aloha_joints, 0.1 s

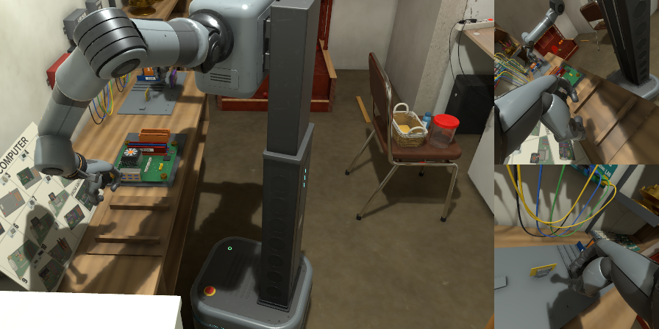R joints -1 33 -7 95 9 -54 51, 563 -428 96, 13 9 -99, 84 -53 7, 13, tips 17 32 124, 25 62 125, 6 61 125, -13 40 67. L joints 9 115 -49 122 147 -44 -110, 287 381 157, 0 0 -100, 1 100 0, 16, tips 17 -24 108, 26 -69 109, 6 -44 75, -13 -40 66. Torso joints 763. Base. Camera -325 1048 872, 25 -76 -60, -95 -31 0
[0.153, 1.999, -0.857, 2.129, 2.574, -0.775, -1.922, 0.17, 0.017, -0.024, 0.108, 0.026, -0.069, 0.109, 0.006, -0.044, 0.075, -0.013, -0.040, 0.066, -0.024, 0.583, -0.117, 1.662, 0.151, -0.949, 0.886, 0.14, 0.017, 0.032, 0.124, 0.025, 0.062, 0.125, 0.006, 0.061, 0.125, -0.013, 0.040, 0.067, 0.763, 0.000, 0.000, 0.000]

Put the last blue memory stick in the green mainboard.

[0.153, 1.998, -0.857, 2.129, 2.574, -0.776, -1.922, 0.17, 0.017, -0.024, 0.108, 0.026, -0.069, 0.109, 0.006, -0.044, 0.074, -0.013, -0.040, 0.066, 0.050, 0.526, -0.080, 1.534, 0.029, -0.965, 1.011, 0.14, 0.017, 0.032, 0.124, 0.025, 0.062, 0.125, 0.006, 0.061, 0.125, -0.013, 0.040, 0.067, 0.763, 0.000, 0.000, 0.000]
